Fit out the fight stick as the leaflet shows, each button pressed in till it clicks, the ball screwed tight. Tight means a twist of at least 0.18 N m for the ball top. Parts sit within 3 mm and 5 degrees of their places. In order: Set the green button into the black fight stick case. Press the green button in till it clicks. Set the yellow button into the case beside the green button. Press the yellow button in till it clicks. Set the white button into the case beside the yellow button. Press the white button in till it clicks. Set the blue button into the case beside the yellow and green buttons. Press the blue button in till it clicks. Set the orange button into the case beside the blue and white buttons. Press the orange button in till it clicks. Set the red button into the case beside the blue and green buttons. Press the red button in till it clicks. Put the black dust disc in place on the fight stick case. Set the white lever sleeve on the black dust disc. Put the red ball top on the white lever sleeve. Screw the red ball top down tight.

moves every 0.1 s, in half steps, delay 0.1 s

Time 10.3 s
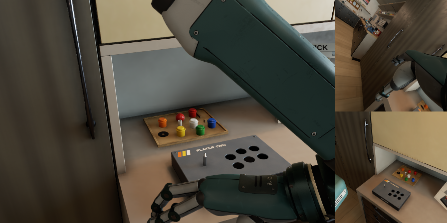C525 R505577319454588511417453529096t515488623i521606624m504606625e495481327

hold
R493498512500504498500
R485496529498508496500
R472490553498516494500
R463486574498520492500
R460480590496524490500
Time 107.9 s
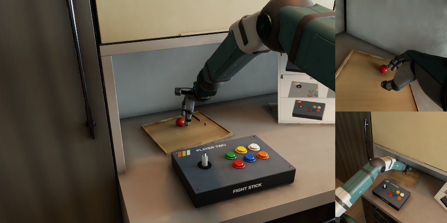C525 R512615489476597509498491600045t515517624i524577626m507576625e551525383

R497504514
R500500504
hold
hold
R490508510500498500500
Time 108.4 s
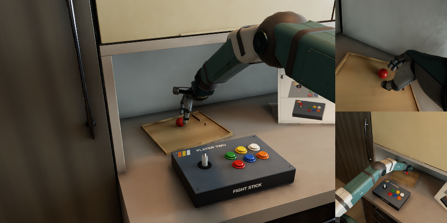C525 R511616492475596509499490599045t515517624i524577626m507576625e550528383

R479518519
R479528517500498500500
R487528511t500506500i500494500m499495500
R496522506
R498518502i500494500m500495500
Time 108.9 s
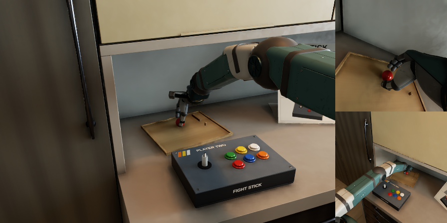C525 R508621495475597509498490599037t515521624i524572626m506573625e549540384

R500510500t500505500i500494500m500495500
Rt500504500i500494500m500495500
Rt500504500i500494500m500495500
Rt500502499i500498499m500499499
Rt500506499i499497499m500498499
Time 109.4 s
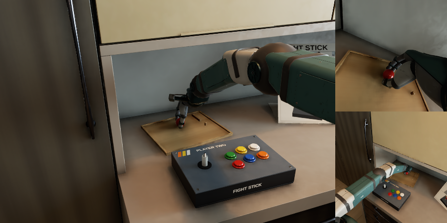C525 R508623495475596509498490599029t515523625i524567626m506568626e549541384

Rt500508498
Ri499496499m500497499
R500498500i500496499
R500484498
R500470494t501507499
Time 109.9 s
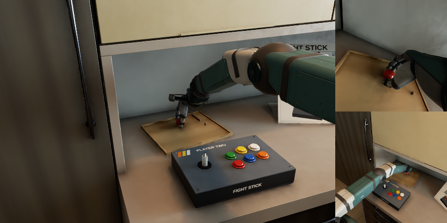C525 R508622495475596509498490599028t515524624i524567626m506568625e549540384

R507464470
R513470442500498500500
R518474415
R522478399
R523478391498498500500
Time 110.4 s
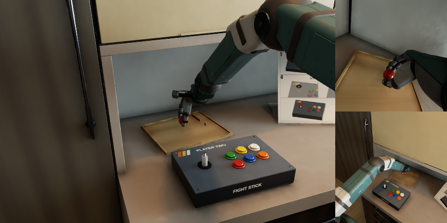C525 R511614479475596510497489599028t515524624i524567625m506568625e550513379

R523478391
R521476391498498498500
R519474393498496498500
R515470393
R513468392498496500500
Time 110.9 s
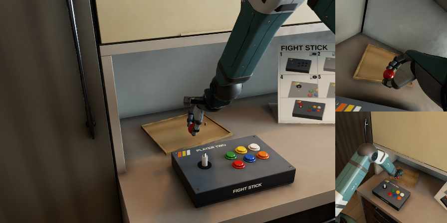C525 R517607450475596509495489599028t515524624i524567625m506568625e553490367

R511468392498496500500
R511468396498496500500
R508472406498494500500
R504478418
R501488434498496500500
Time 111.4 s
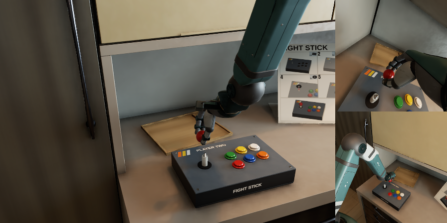C525 R521599425475596508491489599028t515524624i524567625m506568625e555476352

R500498448498496500500
R500506460
R499508472498498500500
R499506484
hold
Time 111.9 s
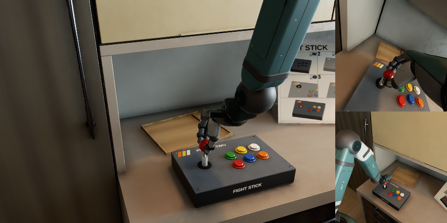C525 R521600415475596507489490599028t515524624i524567625m506568625e555473349

hold
hold
R498502500
R498506502500498500500
R500510502
R500510500
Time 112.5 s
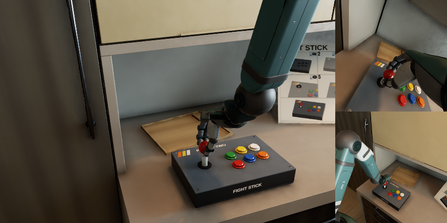C525 R521601415475597507488490599028t515524624i524567625m506568625e555474350

R500510500500500500500
R500510500
hold
R502504500
hold
hold
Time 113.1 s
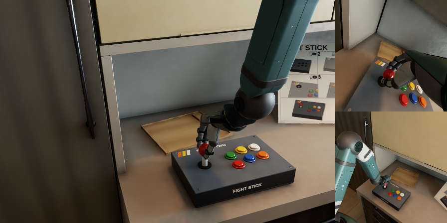C525 R521603415475597507488490599028t516524624i524567625m507568625e554475351

Rt501505499m500498500
R500502500500498498500t500502500i500499500m500499500
R500500500500488490500t500499500i500501500m500501500
R498498500501476478500t500497500i500503500m500503500
R494498500503460466500t500495500i500505500m500505500
R492498500504446454500t499490500i500512500m500509500
R490500500502432444500t499493500i500509500
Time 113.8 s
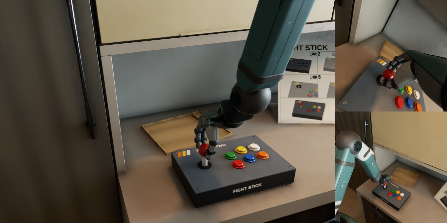C525 R521603415493600505466493594036t516520625i524571626m507572625e554474350

R488500497503420440500t500496500
R490502496505412438500i499501500
R492502494503408440500
R492502494502406444500t500501500
R494504494500404448500
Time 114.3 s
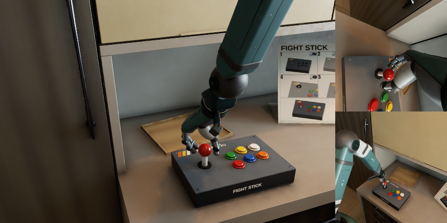C525 R520603415537591521414524544049t515515625i524579626m507578625e550475349

R496504492500402450500
R500502492498400454500
R502502492496400458500
R504502494496400462500t500505500i500495500m500495500
R508502496494398464500i500497500m500498500
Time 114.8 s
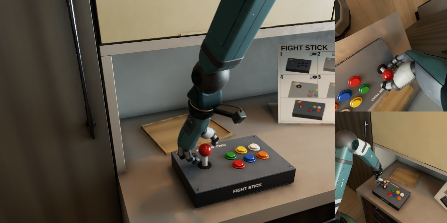C525 R520603414536574557428561466048t515516625i523579626m507578625e547476350

R510500498489396468500i500496500m500496500
R510500500487396471500t500503499
R510498502485396475500t500504500i500494500m500495500
R510498504485406481500t499504500i500494500m500495500
R508498504485422487500i500494500m500495500
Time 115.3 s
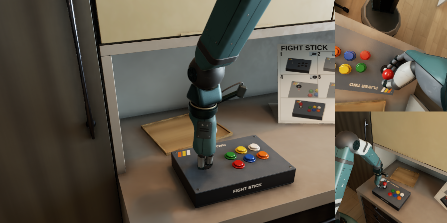C525 R521603414494576565502565424035t516522624i523572626m507572625e548478352

R504498502490454494500t500501500i500494500m500495500
R500500500496490498500t500499500i500498500m500495500
R496500500500534500500t500502499i500498499m500500499
R492500500500570500500t500507499i500497499m500499499
R488500501500598500500t501511498i500495499m500497499
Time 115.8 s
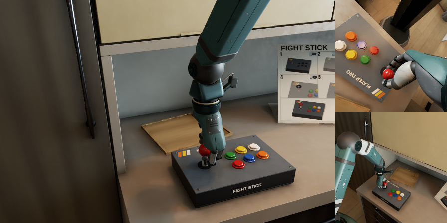C525 R521603414490580559513560421030t515523624i524568626m507568625e547479353

R486500503500614500500t501511498i499494499m500495499
R486500503500620500500t501508499m500496499
R488500507500622500500t501507499i499495499
R492500510500624500500t501508498
R493500512502624500500t502510498
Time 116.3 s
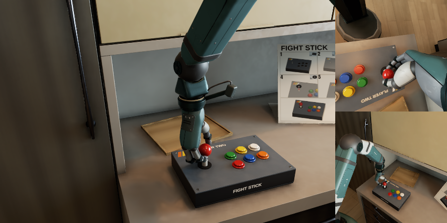C525 R520603414547580538439560449028t515524624i524567626m507568625e543484357

R495500514502622500500i499494498m499496498
R499500514500622500500
R501500514500624500500
R505500512502624500500m500496499
R508500510502622500500
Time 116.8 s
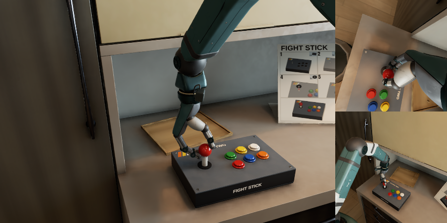C525 R520603415555580474428561533028t515524624i524567625m506567625e545488362

R510500510500622500500
R512500507500624500500
R514500505502624500500
R514500501502622500500
R514500499500622500500
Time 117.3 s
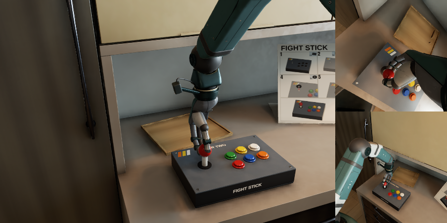C525 R520603416501580440498560580028t515524624i524567625m506567625e550486362

R512500495500622500500
R510500492500622500500
R508500490500622500500
R507500488500624500500
R505500486500624500500
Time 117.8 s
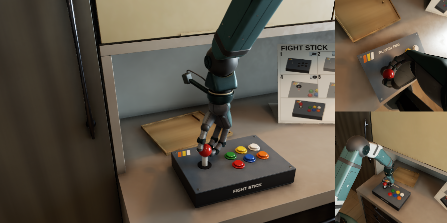C525 R521603415447580472571560537028t515524624i524567625m506567625e553480357

R501500486500624500500
R497500486500622500500
R495500488500620500500
R494500490498608500500
R494500492498590500500
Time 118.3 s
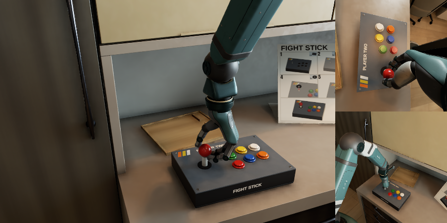C525 R521603415451579535565561454028t516525624i524567625m506567625e550478353

R494500496500554500500t501508498m500497499
R498500498500520500500t501507498i499496499m500498499
Ri499495499
Rt501509498m500497499
R500498500500496500500t500505499i499497499m500498499
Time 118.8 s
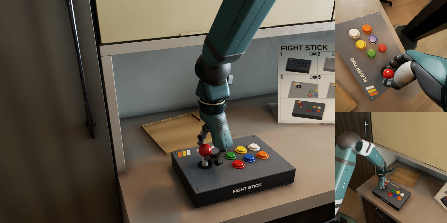C525 R521603414465580549546561435028t516524624i524567625m506568625e549478353

R502500502500482500500t500502500i500499500m500499500
R506500504500466500500t500499500i500501500m500501500
R508500504500444500500t500497500i500503500m500503500
R506500506500424500500t500497500i500503500m500504500
R506500510500404500500i500503500
